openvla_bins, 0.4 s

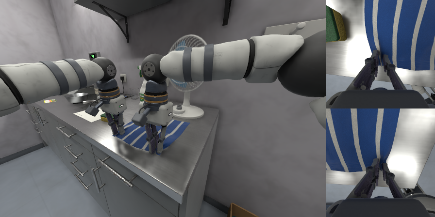R -19 121 345, 0 94 34, 88 17 -45, 9. L -175 85 437, 0 87 50, 89 23 -40, 12. Camera 1160, 0 -94 -34

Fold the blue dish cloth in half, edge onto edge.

127 127 129 128 125 127 11 130 128 127 129 124 128 12
